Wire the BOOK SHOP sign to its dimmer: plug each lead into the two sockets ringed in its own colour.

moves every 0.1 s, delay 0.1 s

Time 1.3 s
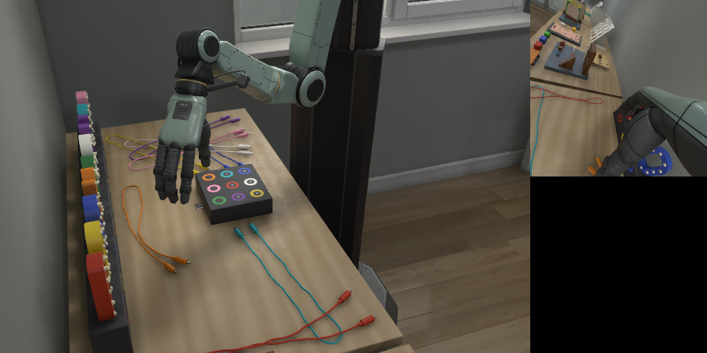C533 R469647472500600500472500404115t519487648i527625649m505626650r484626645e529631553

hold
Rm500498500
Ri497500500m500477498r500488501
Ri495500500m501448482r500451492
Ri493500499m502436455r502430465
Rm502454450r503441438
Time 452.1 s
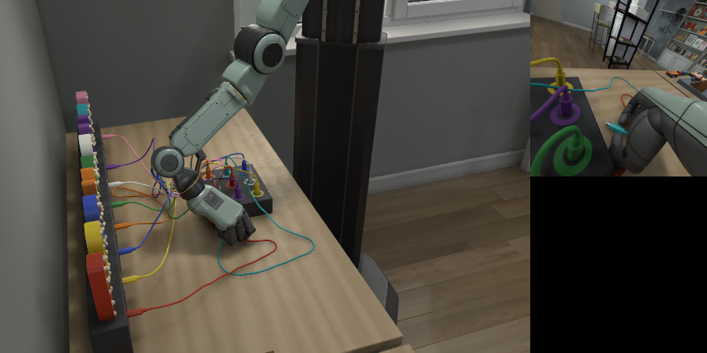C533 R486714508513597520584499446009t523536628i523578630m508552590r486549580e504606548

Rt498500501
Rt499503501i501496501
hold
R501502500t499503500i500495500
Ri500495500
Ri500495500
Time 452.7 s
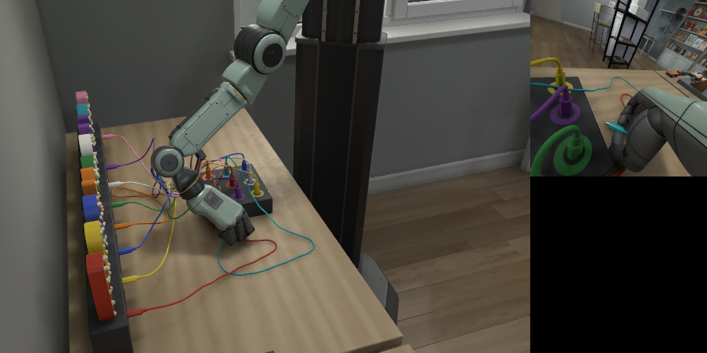C533 R486714508513597520584500446005t523539628i524573631m508552590r486549580e504606548

Rt499501501i500495501
Rt500501500i501497499m500500499r500500499
Rt501509496i502491495m500500497r500500497
Rt501517492i503484490m500499496r500500496
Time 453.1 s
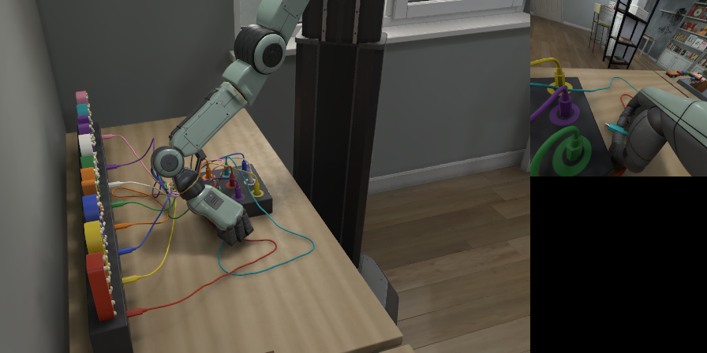C533 R486713507513597520584499446002t523540628i524569631m508552590r486549580e504606548

Rt502518491i503483490m500500496
Rm500500496r500500497
R501501500t502518492m500500496r500500497
R501499500i502484491m500500496r500500497
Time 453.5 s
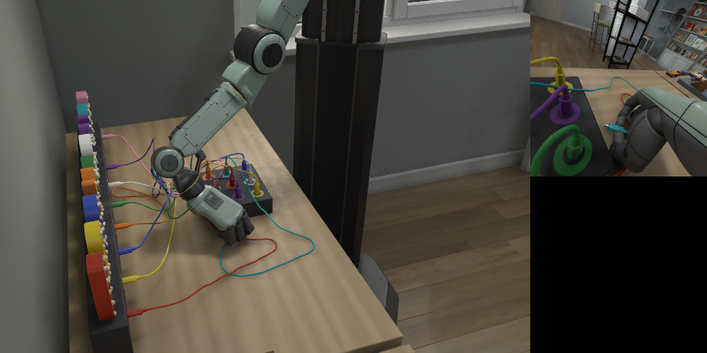C533 R486714508513597520584499446000t522542627i526567630m508552585r486549576e504606548

R501496500m500500496r500501497
R500493500t503516492i503484491m500500496r500501497
R500491500t503513495i503487494m500500496r500501497
R501491501t502508497i502491496m500500497r500501497
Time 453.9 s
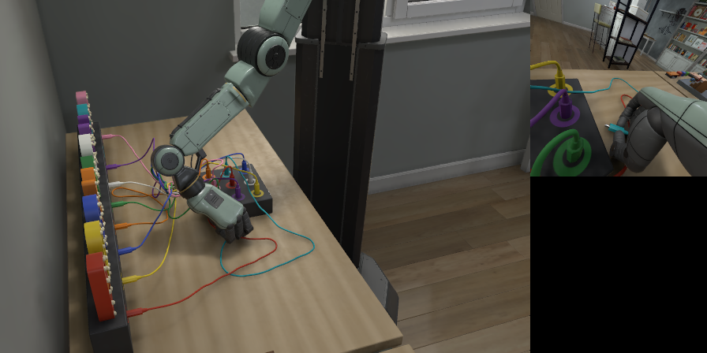C533 R486712508513597520584499446000t521542628i525567630m508552579r486550572e506608549

R502490501m500501498r500501497
R501486501501501500500t502509496m500502499r500501497
R502484502503503501500m500502499r500501498
R503482502505507501500t502510495i501490495
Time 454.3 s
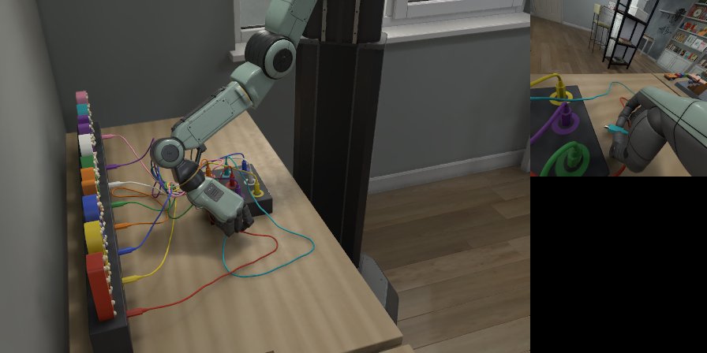C533 R486707508513597520584500446000t521541629i526567631m508553576r486551568e511612553

R503481503507510501500t502512494i501489493
R503479504509513502500t502514493i502487492
R503478504510514502500t502515492i503485491
R503477504510515501500t503517491i504484490
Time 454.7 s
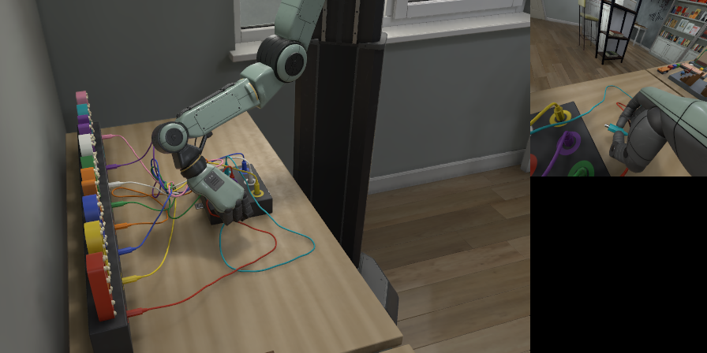C533 R487698510514595528575508435000t521542628i525567631m508554575r486552567e519616558

R503477505510515501500t503519490i504482488
R503478506510515502500
R502478506509515502500
R501478508508516502500
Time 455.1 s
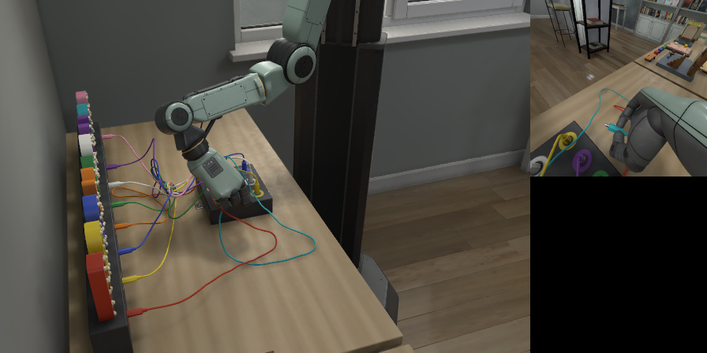C533 R489688512519590538558521421000t522542628i525567631m508554575r486552567e524619562

R499478509507516503500
R498480510505516505500
R497482511503517505500
R496483512502517505500
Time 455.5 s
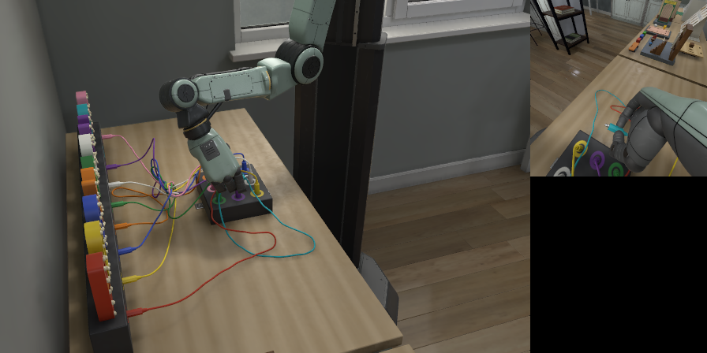C533 R489678516525588541536531412000t522542628i525567631m508554575r486552567e530621567

R494484513502517505500
R492485514502517505500
R491486515503516504500
R490487517503516503500
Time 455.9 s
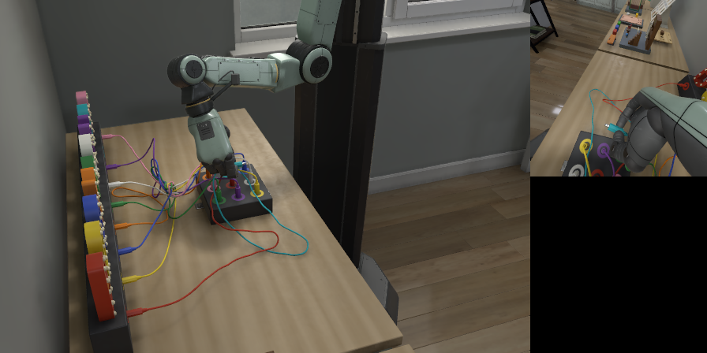C533 R487671522528589536509535407000t522542628i525567631m508554575r486552567e536623573

R489488518503517503500
R488489518503517504500
R487490518503517504500
R486492518503517503500t502517492i504483489
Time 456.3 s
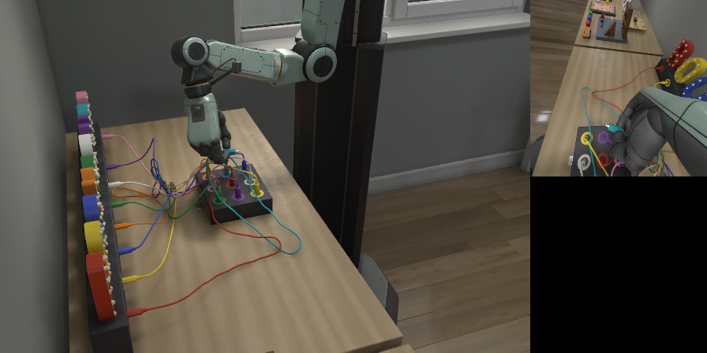C533 R482665529532589532483539409000t522542628i525567631m508554575r486552567e539624576

R485493519504517502500t502517491
R484494519504517502500t502517492
R484495519504517502500t501514494i503486491
R483496519504517501500t501513494
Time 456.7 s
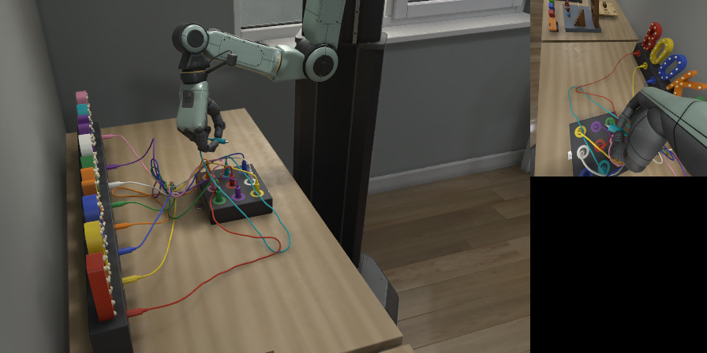C533 R476662537537589526458542419000t521542628i525567631m508554575r486552567e540624578

R482496519504517500500t501510495i502489493
R482498519505517500500t501508496i501491494
R482499518505516499500
R482500518505516499500t501510495i502489493
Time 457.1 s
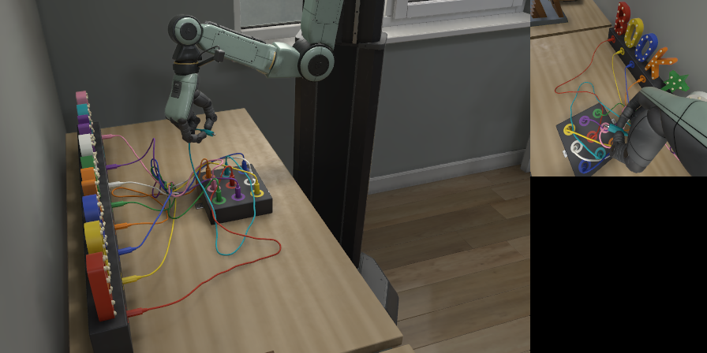C533 R468661546543588521438546436000t521542628i525567631m508554575r486552567e538623578

R482500518505517499500t501509496i502489494
R482501518504517499500i502490494
R482501518503517500500t501511495i502488492
R482502518504517500500t501508497i502490495
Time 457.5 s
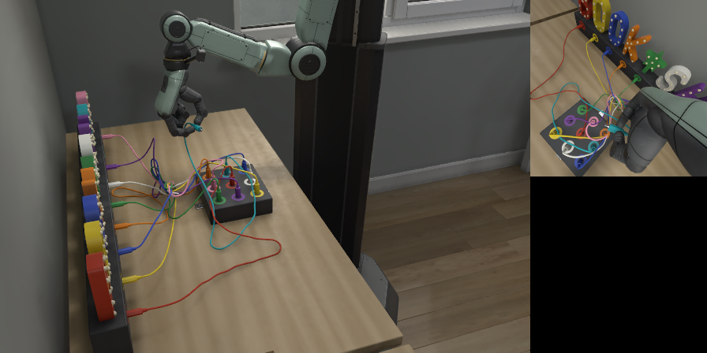C533 R461661554550585514426551457000t521542628i525567631m508554575r486552567e533623578

R482503517504517499500i502490494
R482503516504517498500t501510496i502489493
R482503516504516497500t501508496i502490494
R482504516504516497500t501510496i502489493
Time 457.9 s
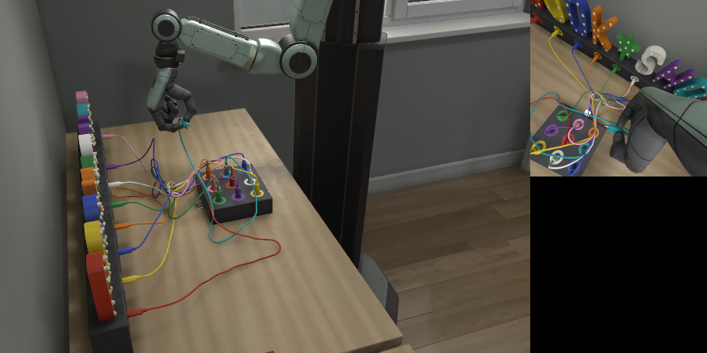C533 R453662561555583504419555480000t521542629i524567631m508554575r486552567e527622579

R483504517504517497500t501509496
R483504516504517499500t501510496
R483505516503517501500t501509496
R483506516503517503500t501510496
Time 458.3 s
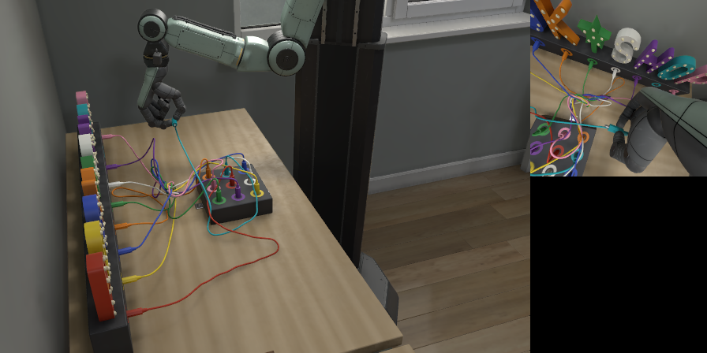C533 R445664568558581494419559505000t521542629i524567631m508554575r486552567e520620580

R483506516503517505500t501508497i502490494
R483507515502517505500t501510496i502489493
R483507515502517505500t501509496
R483508514502517505500t501508497i502490494
